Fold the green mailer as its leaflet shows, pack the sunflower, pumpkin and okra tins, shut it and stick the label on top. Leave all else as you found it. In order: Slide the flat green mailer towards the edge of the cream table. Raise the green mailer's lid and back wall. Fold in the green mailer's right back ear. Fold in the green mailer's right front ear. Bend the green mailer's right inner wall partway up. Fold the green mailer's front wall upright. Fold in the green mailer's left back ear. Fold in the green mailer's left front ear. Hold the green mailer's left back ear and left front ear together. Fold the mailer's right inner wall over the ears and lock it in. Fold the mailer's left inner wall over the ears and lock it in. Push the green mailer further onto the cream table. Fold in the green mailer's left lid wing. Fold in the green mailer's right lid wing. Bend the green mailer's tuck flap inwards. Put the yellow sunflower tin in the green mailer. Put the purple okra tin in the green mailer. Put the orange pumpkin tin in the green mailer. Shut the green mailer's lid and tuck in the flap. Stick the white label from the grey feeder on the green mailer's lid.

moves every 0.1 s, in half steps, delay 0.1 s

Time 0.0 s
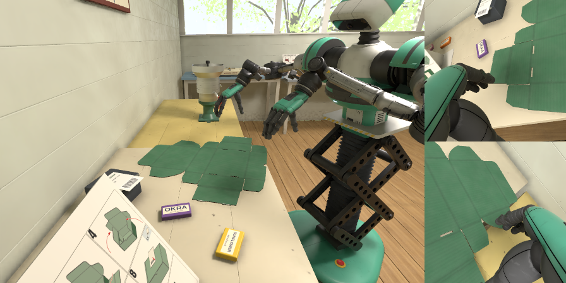C523 R521580517500600500405500468096t515488623i521606624m504606625r487607622l472604602e586545599 L558573436500600499595500532096t515512623i521394624m504394625r488393622l472396602e627545375

hold
L497498500
L488496499499502502500
L471490499499506502500e489506509
L450484498498510503500e480512518
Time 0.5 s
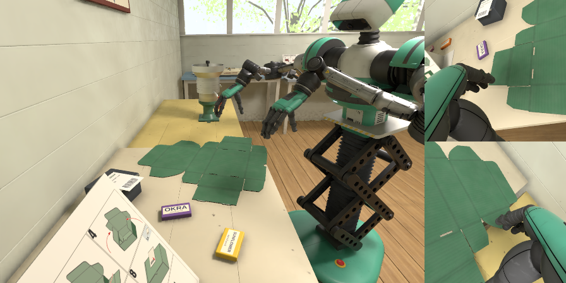C523 R521580517500600500405500468096t515488623i521606624m504606625r487607622l472604602e586545599 L556573436500600499595500531096t515512623i521394624m504394625r488393622l472396602e627545376

L432478495496512505500e472516524
L419474493495514506500e465518531
L409474489495516506500e460520538
L400476485494518505500e458522544
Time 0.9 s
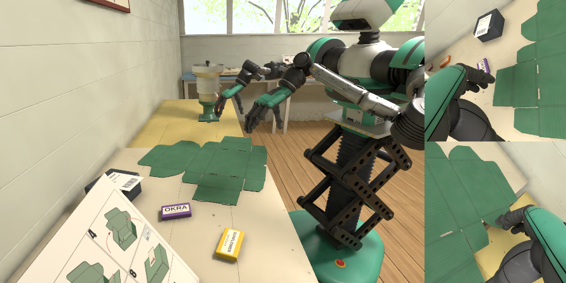C523 R521580517500600500405500468096t515488623i521606624m504606625r487607622l472604602e586545599 L541568435497600497597504522096t515512623i521394624m504394625r488393622l472396602e621548381

L398484481492520504500e457524553
L400494477493520503500e459526557
L407510475493520500500e463526562
L416526476492522497500e465526566
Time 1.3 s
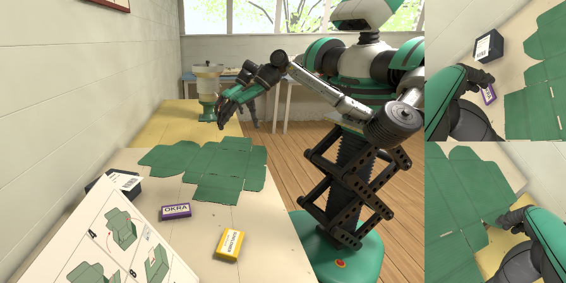C523 R521580517500600500405500468096t515488623i521606624m504606625r487607622l472604602e586545599 L519565431495600493600505508096t515512623i521394624m504394625r488393622l472396602e612553391

L430544481492522494500e469524567
L442560488494522491500e473522564
L455570494494524488500e478518561
L468576504494524488500e482516556
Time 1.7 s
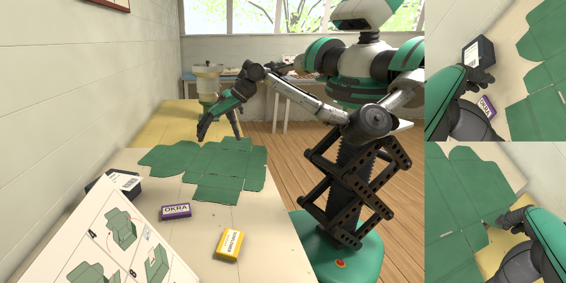C523 R521580517500600500405500468096t515488623i521606624m504606625r487607622l472604602e586545599 L505575427501599489600498491096t515512623i521394624m504394625r488393622l472396602e605557405

L479574509495522489500e488514551
L488568513497520490500e491512543
L495554514497516493500e494510533
L499538512499510494500e498508520
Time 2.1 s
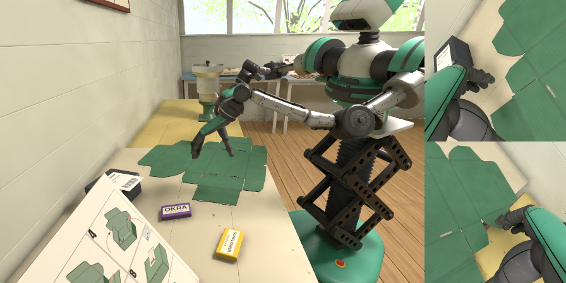C523 R521580517500600500405500468096t515488623i521606624m504606625r487607622l472604602e586545599 L501590429507599486596489476096t515512623i521394624m504394625r488393622l472396602e601559416

L500518507e500504510
L500506503500502500500
hold
hold
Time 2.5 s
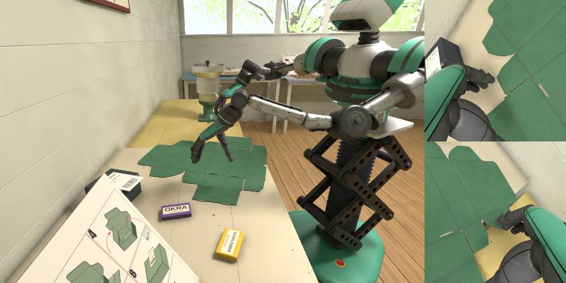C523 R521580517500600500405500468096t515488623i521606624m504606625r487607622l472604602e586545599 L501594430508599485595488472096t515512623i521394624m504394625r488393622l472396602e601560419

hold
R501500498498502499500
R502500494492504497500
R501502491486508492500
R501504488480512490500
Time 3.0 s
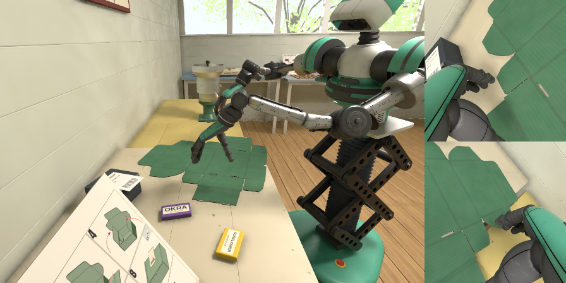C523 R521580516501600498405500469096t515488623i521606624m504606625r487607622l472604602e586545599 L501594430508599485595488472096t515512623i521394624m504394625r488393622l472396602e601560419

R503504482473516486500
R502504480467520481500
R502502477461526479500
R502500474454530474500
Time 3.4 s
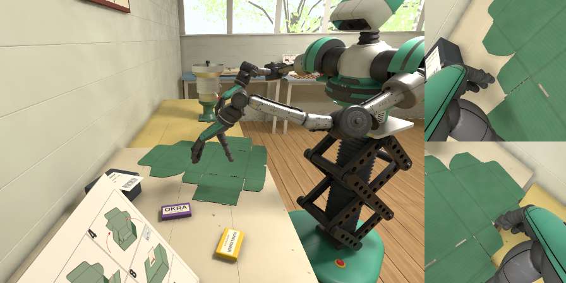C523 R522581512510597479402505479096t515488623i521606624m504606625r487607622l472604602e587546599 L501594430508599485595488472096t515512623i521394624m504394625r488393622l472396602e601560419

R501494468448534470500
R498490462443538463500
R497486453434540458500e507510500
R498480444428542450500e506512499
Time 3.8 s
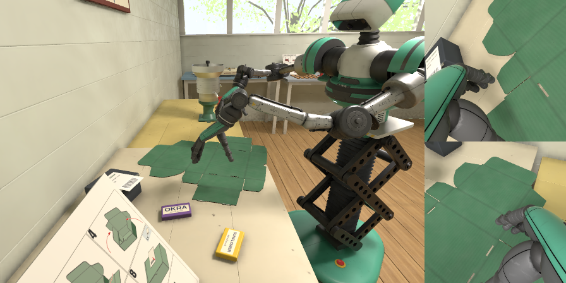C523 R522580504520579442403523499096t515488623i521606624m504606625r487607622l472604602e589547600 L501594430508599485595488472096t515512623i521394624m504394625r488393622l472396602e601560419

R498472434416544442500e505524494
R502468422406544432500e503540485
R500464418400544423500e502550477
R497462422397542413500e501556468
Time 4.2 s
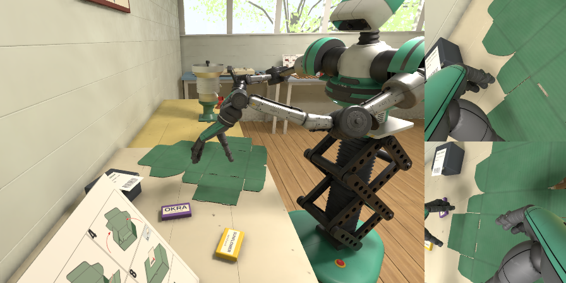C523 R522572489517522404422563501096t515488623i521606624m504606625r487607622l472604602e590553598 L501594430508599485595488472096t515512623i521394624m504394625r488393622l472396602e601560419

R490466431398540406500e501560464
R480480449397540401500e503562458
R472496467399542400500
R463508490408544409500
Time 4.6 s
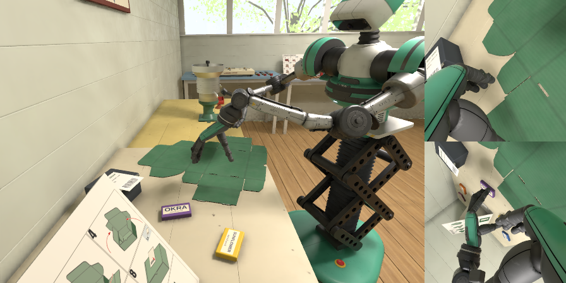C523 R518563475476451416470586458096t515488623i521606624m504606625r487607622l472604602e590565591 L501594430508599485595488472096t515512623i521394624m504394625r488393622l472396602e601560419

R457510516420548430500
R452500546439556458500
R450484580463566486500e518530481
R455474610486574502500e520522490
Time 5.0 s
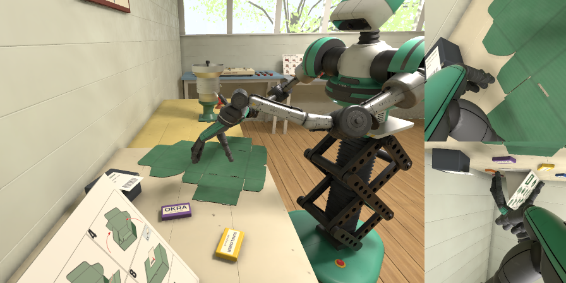C523 R506563480426440470486558420096t515488623i521606624m504606625r487607622l472604602e593575583 L501594430508599485595488472096t515512623i521394624m504394625r488393622l472396602e601560419

R465472630501580506500e519518494
R480478641512582501500e521516495
R494490644517582493500e522516494
R509502645515580483500
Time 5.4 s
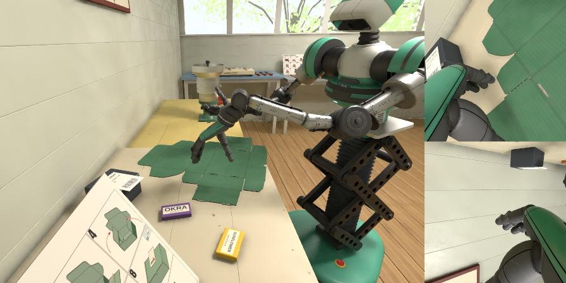C523 R498559507422439516445555437096t515488623i521606624m504606625r487607622l472604602e597579582 L501594430508599485595488472096t515512623i521394624m504394625r488393622l472396602e601560419

R520516643500578473500
R524534644467576467500e512522477
R522554630423572469500e501522468
R516564593394564483500e491520461
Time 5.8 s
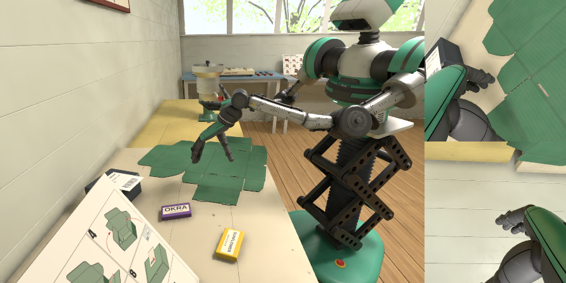C523 R502564539432456559431566470096t515488623i521606624m504606625r487607622l472604602e601582579 L501594430508599485595488472096t515512623i521394624m504394625r488393622l472396602e601560419

R511562553390558495500e486518458
R510554524398552501500e484514461
R513548507406550501500e486512465
R515540493413550501500e486510468
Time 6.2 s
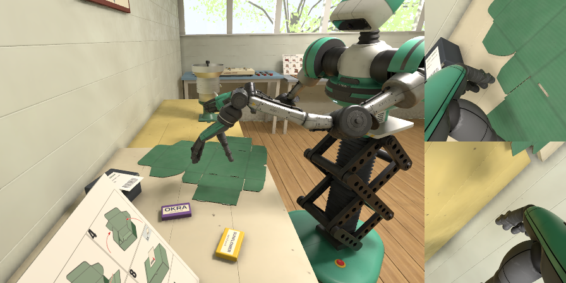C523 R506580554464521591421544458096t515488623i521606624m504606625r487607622l472604602e599586572 L501594430508599485595488472096t515512623i521394624m504394625r488393622l472396602e601560419

R516534485421548500500e488508469
R515530479430546498500e490506473
R514522473435544498500e492506474
R513516472442540495500e490504476
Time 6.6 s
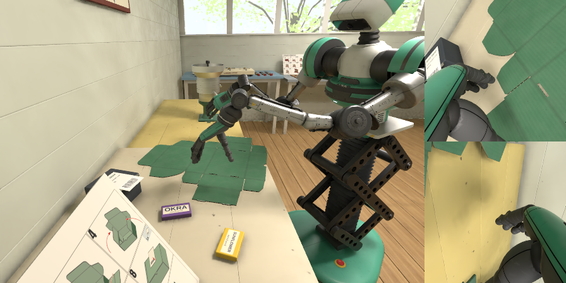C523 R510590551494571570408523469096t515488623i521606624m504606625r487607622l472604602e597588565 L501594430508599485595488472096t515512623i521394624m504394625r488393622l472396602e601560419

R514512473449536492500e491504479
R513506475456532493500e491502481
R510504475463528493500e495502484
R508502479469524492500e493500485
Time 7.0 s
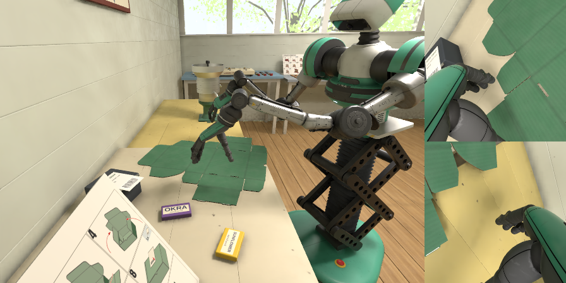C523 R514594544513592537402518487096t515488623i521606624m504606625r487607622l472604602e595589561 L501594430508599485595488472096t515512623i521394624m504394625r488393622l472396602e601560419

R507500483475520494500e495500486
R507498487481516496500e497502490
R504498491488510496500e497500493
R502498494492506497500e498500496
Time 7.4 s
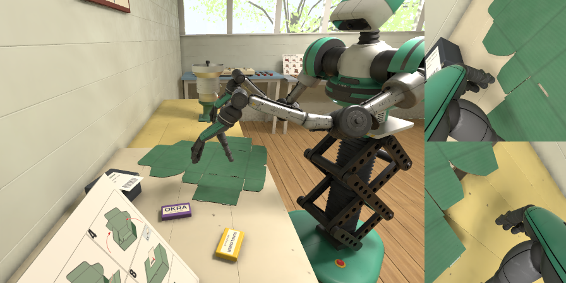C523 R516594539521596516402521499096t515488623i521606624m504606625r487607622l472604602e594589558 L501594430508599485595488472096t515512623i521394624m504394625r488393622l472396602e601560419

hold
hold
hold
B500501499
B503509495
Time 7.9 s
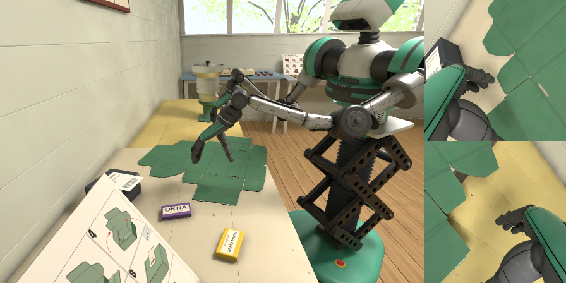C523 R516594538523597512403523501096t515488623i521606624m504606625r487607622l472604602e594589557 L501594430508599485595488472096t515512623i521394624m504394625r488393622l472396602e601560419

B508523487
B514538479
B518547474
B518548473
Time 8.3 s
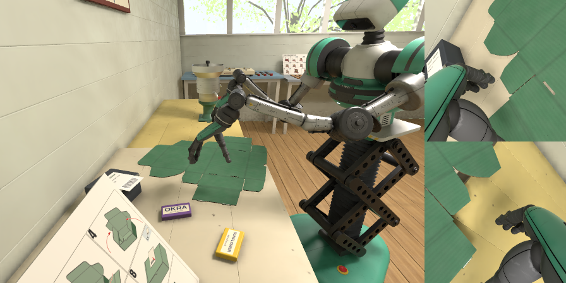C523 R518594534523597511403523505096t515488623i521606624m504606625r487607622l472604602e596589551 L498593426507598484594488468096t515512623i521394624m504394625r488393622l472396602e598560412

B516541476
B511528483
B505512492
hold
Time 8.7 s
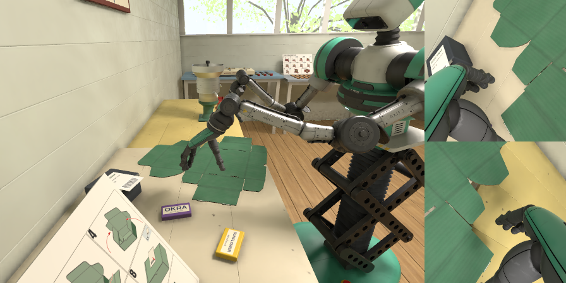C523 R520594523524597510403523511096t515488623i521606624m504606625r487607622l472604602e599589536 L494594417507599485592488462096t515512623i521394624m504394625r487393622l472396602e592560397

hold
hold
hold
hold
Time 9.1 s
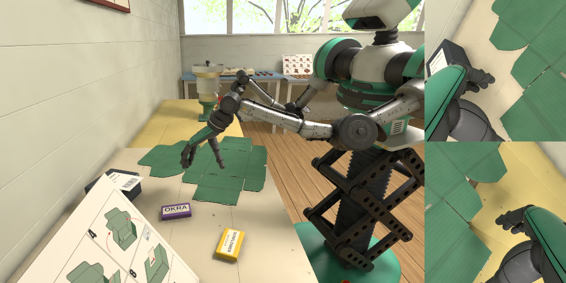C523 R520594526524597509403523511096t515488623i521606624m504606625r487607622l472604602e600589536 L494594420506599484592488462096t515512623i521394624m504394625r488393622l472396602e592560397

R501500498
hold
hold
hold
